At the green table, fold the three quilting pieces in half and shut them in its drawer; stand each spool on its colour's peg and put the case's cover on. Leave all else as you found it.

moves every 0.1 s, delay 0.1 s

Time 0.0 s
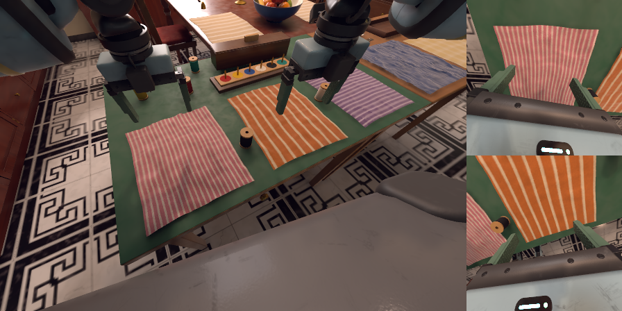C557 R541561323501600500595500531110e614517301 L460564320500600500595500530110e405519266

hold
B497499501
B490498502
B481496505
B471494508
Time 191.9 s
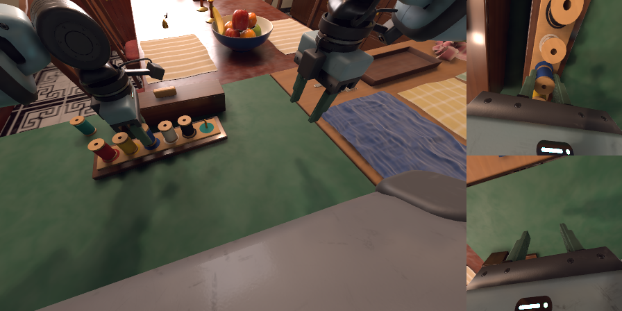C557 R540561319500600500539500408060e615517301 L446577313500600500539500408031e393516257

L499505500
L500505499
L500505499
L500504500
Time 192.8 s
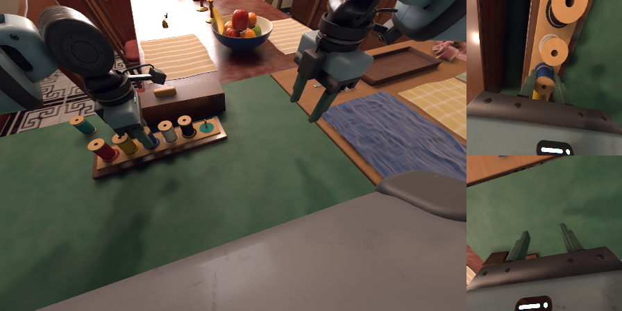C557 R540561319500600500539500408060e615517301 L446579313500600500539500408031e393518257

hold
L500500500500500500511
hold
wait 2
L500500500500500500512
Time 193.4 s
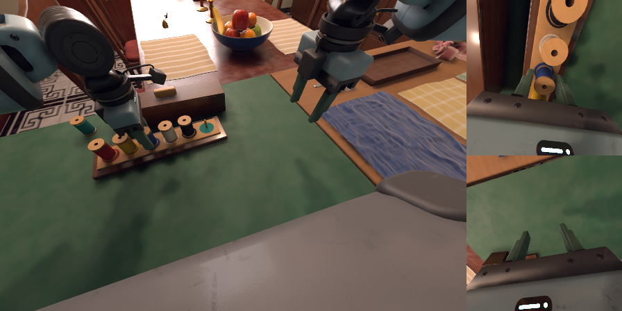C557 R540561319500600500539500408060e615517301 L446579313500600500539500408042e393518257

hold
hold
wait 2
L500498500
L500496500
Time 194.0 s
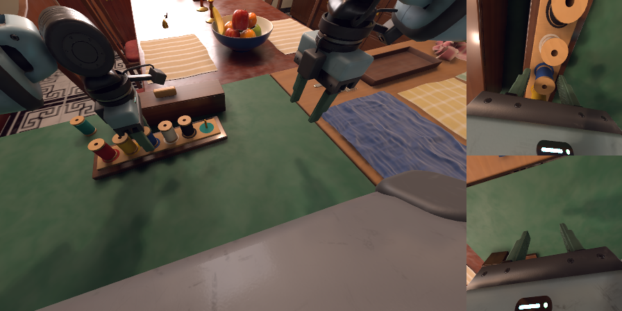C557 R540561319500600500539500408060e615517301 L446579313500600500539500408054e393518257

L500492500
L500488500
L500483500
L500479500500500500503
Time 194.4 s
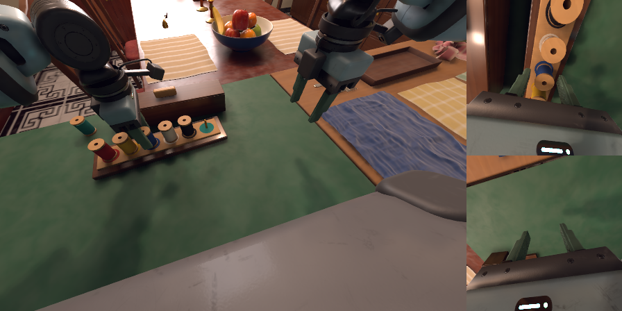C557 R540561319500600500539500408060e615517301 L446576313500600500539500408054e393516257

L499476501
L497476501
L489480503e498490494
L479486506e494493491
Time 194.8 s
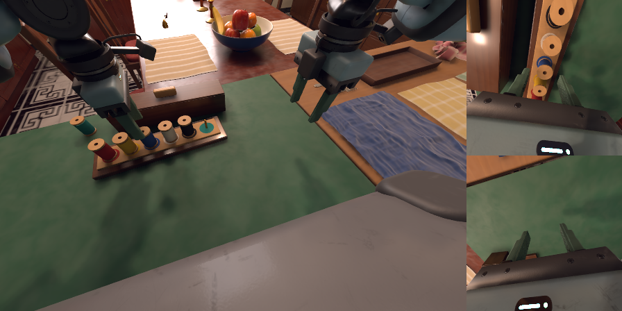C557 R540561319500600500539500408060e615517301 L446566313500600500539500408057e393513256

L470492509
L464497511
L461500512501500500500
L461501512
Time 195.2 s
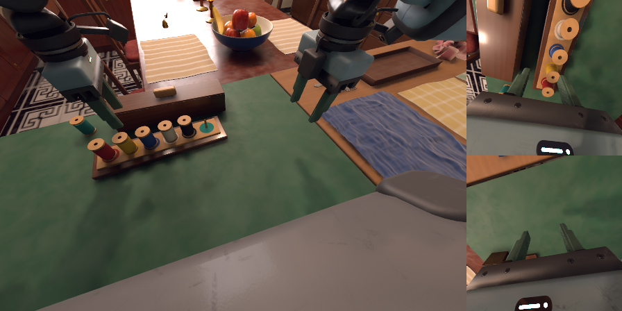C557 R540561319500600500539500408060e615517301 L436562316500600499539500408057e390512252

L460500512e493504495
L461500511e495502496
L462501511e497503499
L464502511e498505500
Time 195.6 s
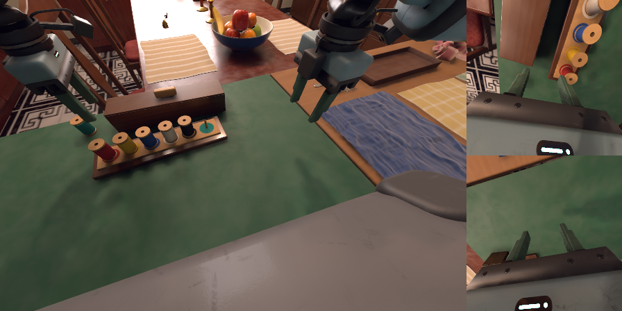C557 R540561319500600500539500408060e615517301 L417562321500600500539500408057e387514250

L467503510e499505502
L471504509e500503502
L475506507
L479508506
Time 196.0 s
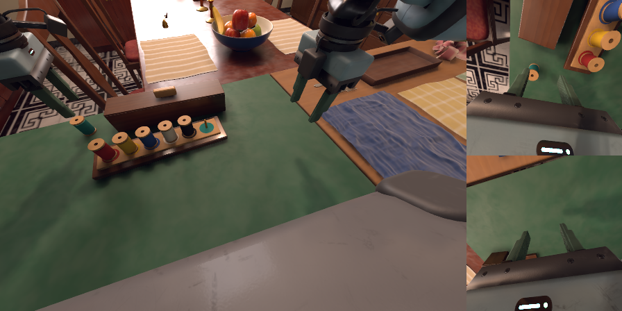C557 R540561319500600500539500408060e615517301 L402564325500600500539500408057e386516250

L483508505
L486506505
L490504504
L494503502
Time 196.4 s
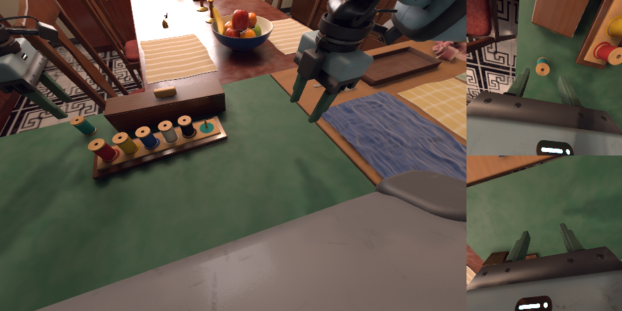C557 R540561319500600500539500408060e615517301 L395566327500600500539500408057e386518251

hold
L499500500
hold
hold
L500502500
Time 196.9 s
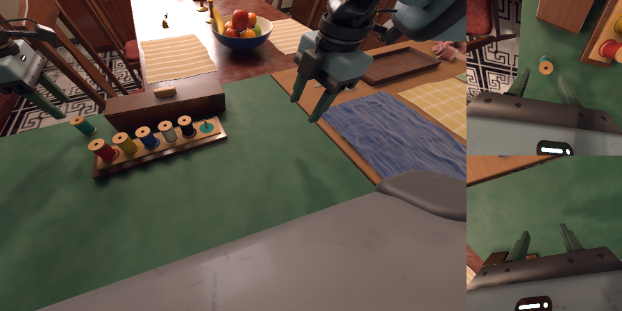C557 R540561319500600500539500408060e615517301 L393567328500600500539500408057e386519251

L501504500
L501507499
L501510499
L502514499
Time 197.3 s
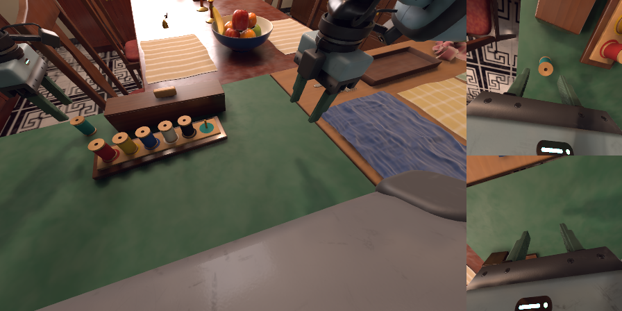C557 R540561319500600500539500408060e615517301 L393570328500600500539500408057e386520251

L502517499499500500497
L501519499
L500519499
L500518499
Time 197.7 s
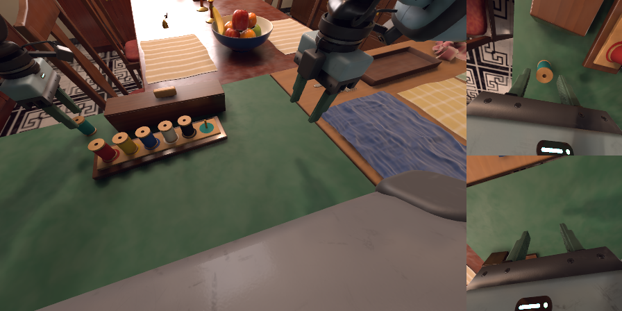C557 R540561319500600500539500408060e615517301 L394577328500600499539499408054e385523251

L500516500501500500497e498504499
L500513500
L500510500
L500507500
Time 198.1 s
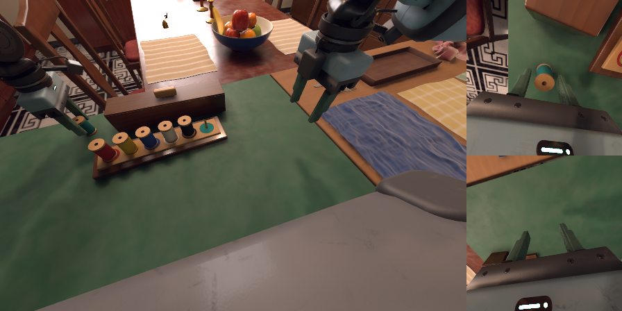C557 R540561319500600500539500408060e615517301 L393584328500600500539500408051e384526251

L500504500
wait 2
L500500500
hold
L500500500500500500460
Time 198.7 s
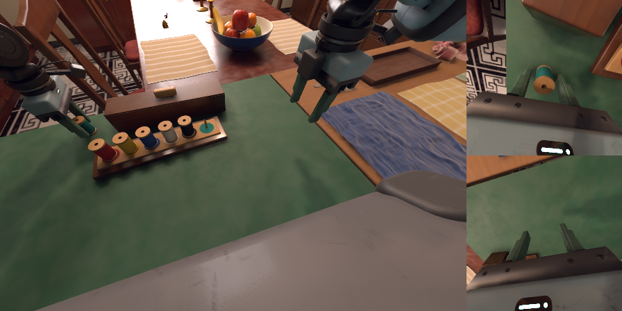C557 R540561319500600500539500408060e615517301 L393585328500600500539500408051e384527251

L500500500500500500460
L500500500500500500460
hold
hold
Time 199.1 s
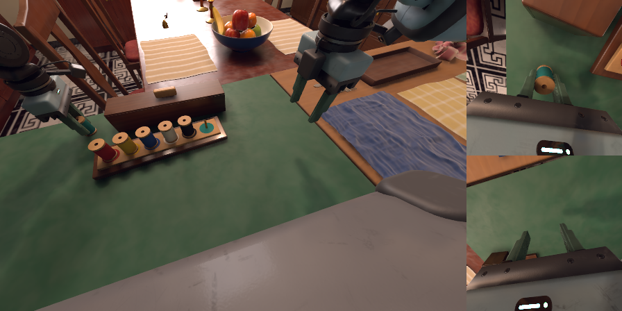C557 R540561319500600500539500408060e615517301 L393585328500600500539500408031e384527251

hold
L500497500
L500493500
L501487500
L501481500
L501474500
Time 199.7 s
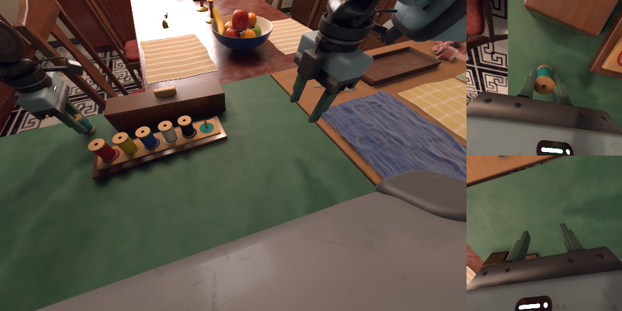C557 R540561319500600500539500408060e615517301 L393583327500600500539500408031e384525251

L502469498
L507469490e498483493
L513473483e494482487
L517481477499500500500
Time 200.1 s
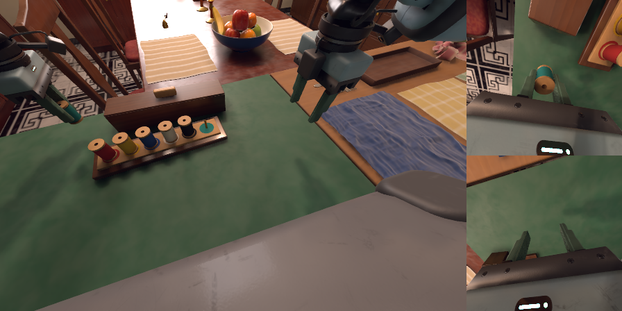C557 R540561319500600500539500408060e615517301 L395570326500600500539500408031e384520249

L520488473
L523492472
L525492474
L529495478
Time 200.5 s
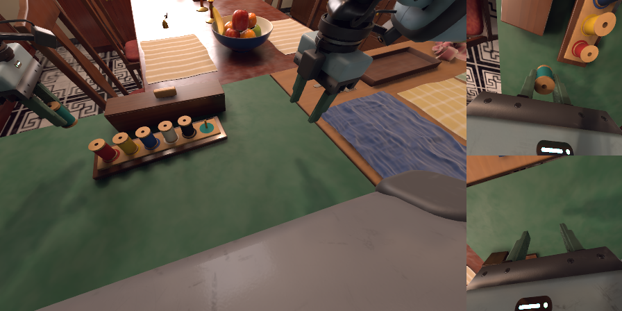C557 R540561319500600500539500408060e615517301 L404564315499600500539500408031e380516242

L532498483e501492497
L534499488
L536499490
L536500491
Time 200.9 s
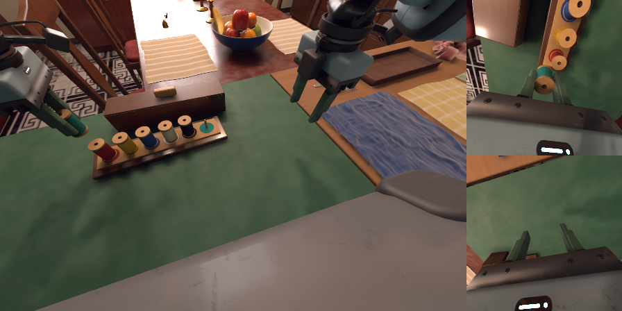C557 R541561319500600500539500408060e615517301 L417562307499600500539500408031e380513240

L536501491
L535501491
L535500491e511492510
L536500493
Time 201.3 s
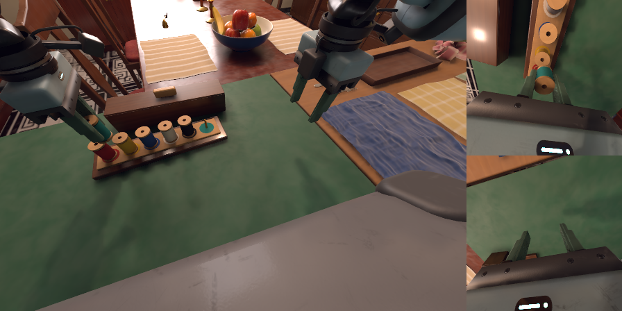C557 R540561319500600500539500408060e615517301 L433562303499600500539500408031e383512244

L536501496
L536502501
L535503506e523494520
L535503510
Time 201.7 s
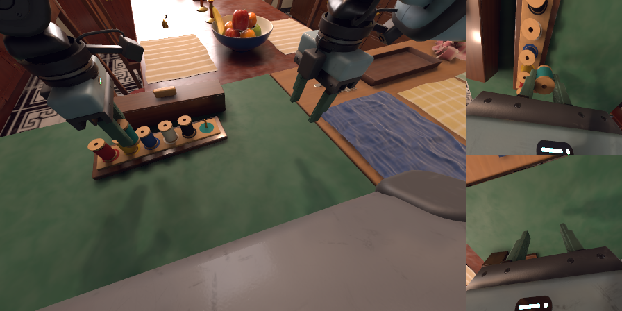C557 R540561319500600500539500408060e615517301 L448563302499600500539500408031e390509251

L535503513
L535503514
L534503514
L534503513e530499518
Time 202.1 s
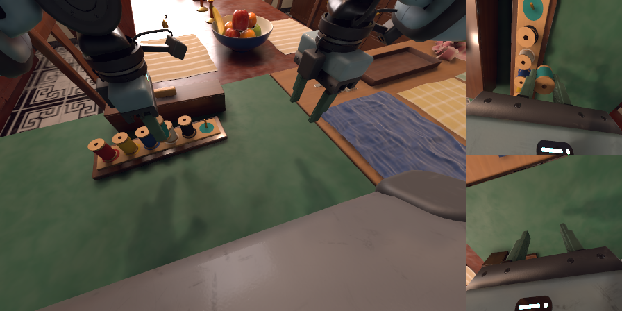C557 R540561319500600500539500408060e615517301 L464564307500600499538499408031e402508261

L534503513e531498516
L531502512
L527502511
L522502509
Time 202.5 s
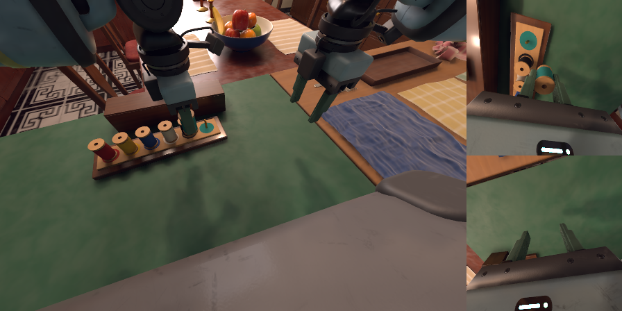C557 R540561319500600500539500408060e615517301 L478565312500600499538499408031e415508268

L517502507
L512501505
L507500503
hold
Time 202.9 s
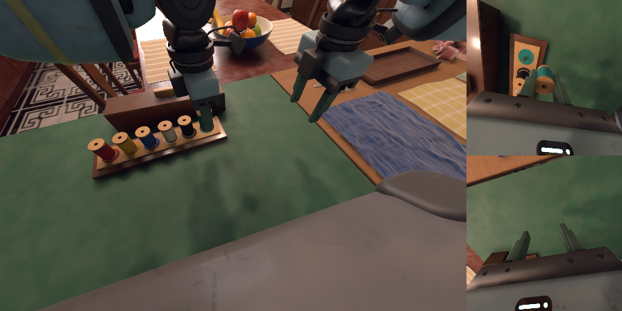C557 R540561319500600500539500408060e615517301 L486566316500600499538499408031e422510271

hold
hold
L499500501
L499501503
L498501505
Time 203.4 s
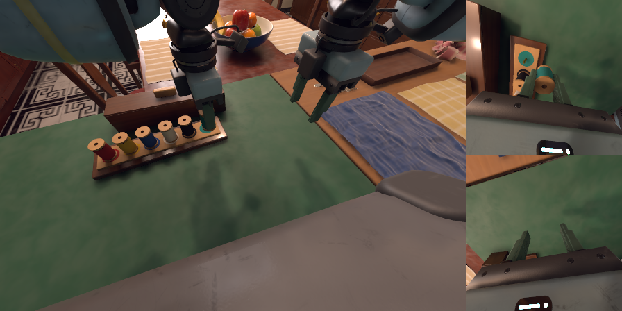C557 R540561319500600500539500408060e615517301 L486566316500600499538499408031e423510272

L497501507
L495501510
L494502512501500500500e503499501
L494502513
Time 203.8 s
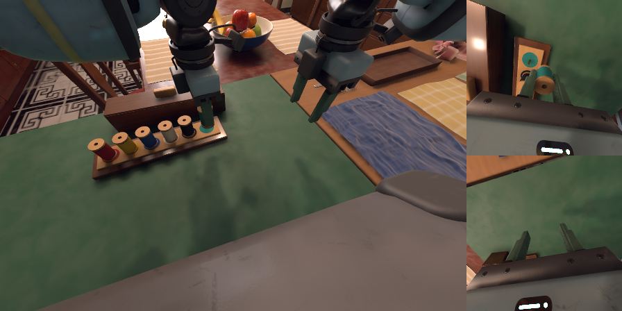C557 R540561319500600500539500408060e615517301 L485566319500600499538499408031e424511272

L494501514
L495502513
L496502511
L497503507
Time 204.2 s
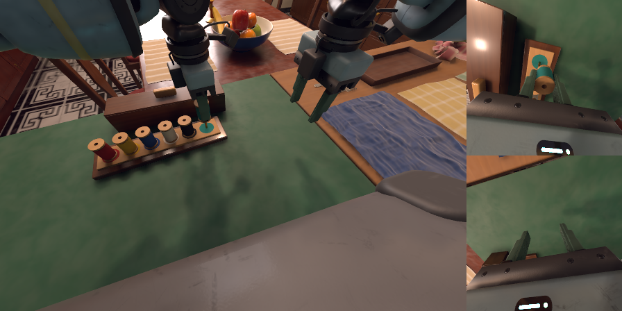C557 R540561319500600500539500408060e615517301 L482567325500600500539500408031e425512273

L497504504
L499504502
L500503501
L500502500
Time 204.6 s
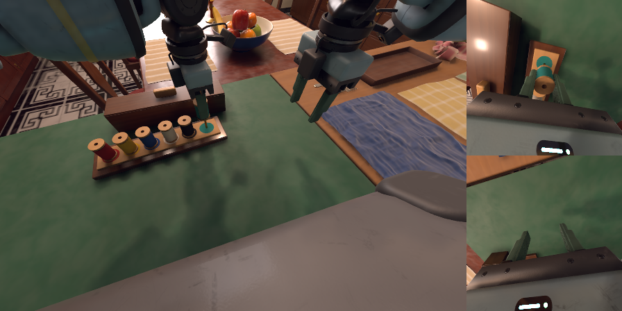C557 R540561319500600500539500408060e615517301 L481569327500600500538500408031e425513274

hold
hold
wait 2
L500501500
L500503500
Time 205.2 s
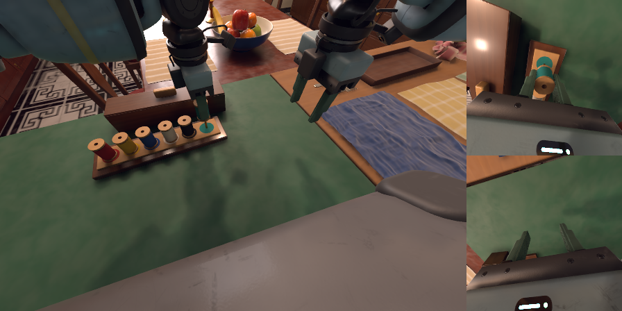C557 R540561319500600500539500408060e615517301 L481569327500600500538500408031e425513274

L500504500
L500505500
L500505500
L500505500
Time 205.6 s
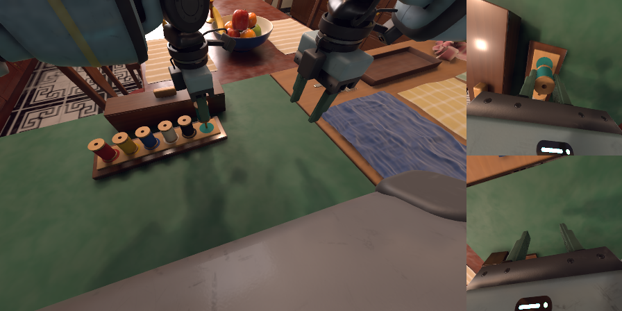C557 R540561319500600500539500408060e615517301 L481571327500600500539500408031e425514274

L500505500
L500505500
L500505500
L500506500
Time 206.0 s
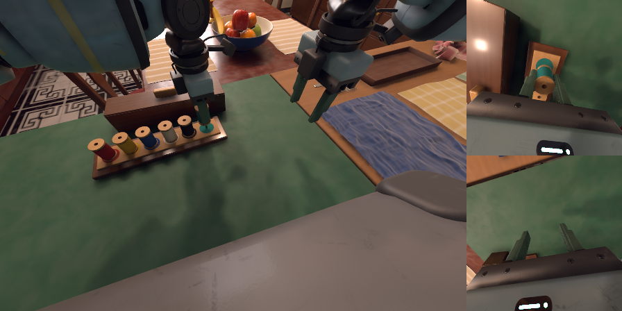C557 R540561319500600500539500408060e615517301 L481573327500600500538500408031e425515274

L500506500
L500505500
L499505500
L499505500
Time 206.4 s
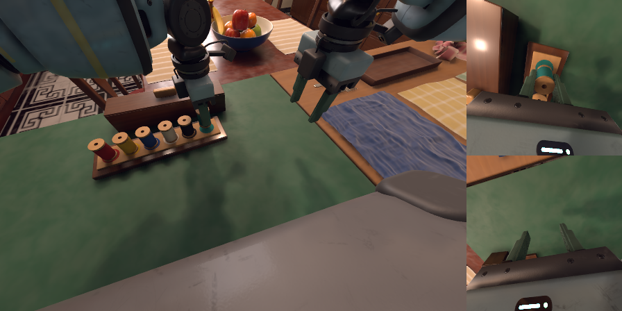C557 R540561319500600500539500408060e615517301 L482576327500600500538500408031e425517274

L499505500
L500505499
L500505499
L499506500
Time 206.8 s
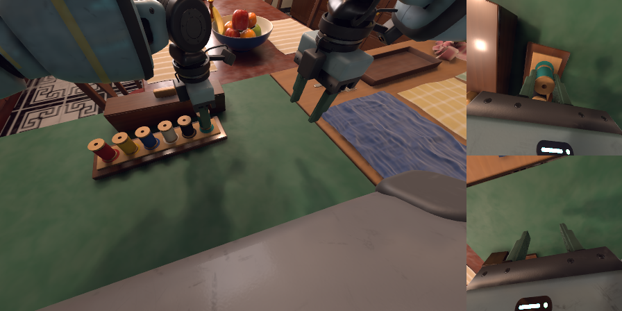C557 R540561319500600500539500408060e615517301 L482577327500600500538500408031e424518275

L499506500
L499505500e501499500
L499503500
L500500500
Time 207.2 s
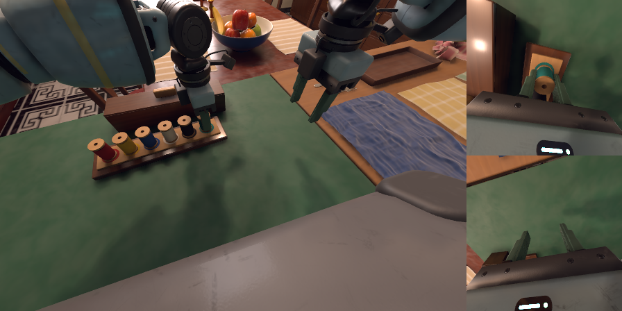C557 R541560319500600500539500408060e615517301 L482579327500600500538500408031e424518275

hold
hold
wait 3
L499500500500500500511
hold
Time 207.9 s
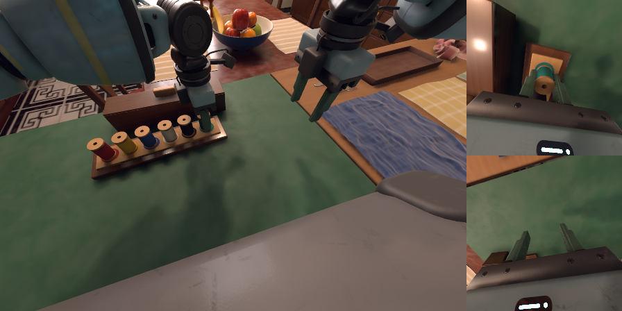C557 R541560319500600500539500408060e615517301 L482579327500600500539500408031e425518275

hold
hold
L501500500500500500512
hold
